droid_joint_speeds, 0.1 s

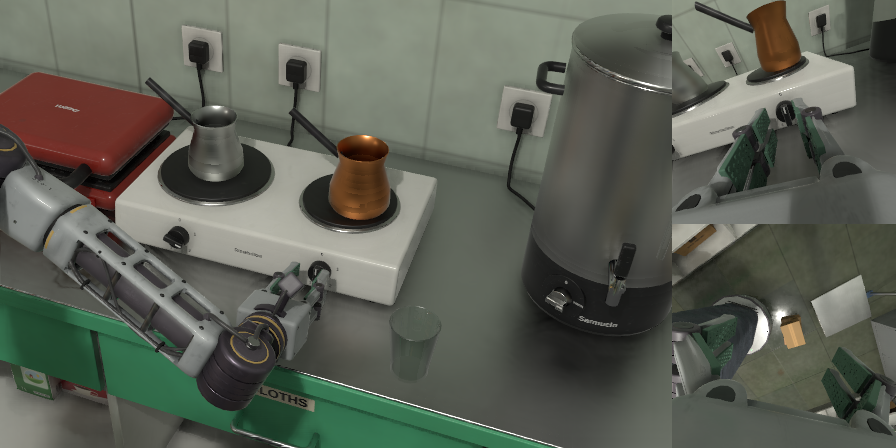R joints 16 111 5 134 -60 91 -138, 354 -337 269, 0 0 -100, 0 -100 0, 112. L joints 60 70 -94 122 -11 -95 -67, 556 444 55, 69 68 -23, 70 -71 -2, 32. Torso joints 351. Camera 179 -358 814, 38 71 -59, 90 -44 4

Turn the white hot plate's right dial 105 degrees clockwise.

[0.02, -0.01, -0.02, 0.00, 0.00, 0.01, 0.00, 0.00, 0.00, -0.04, 0.05, -0.18, 0.08, 0.14, 0.05, 0.71, 0.000]
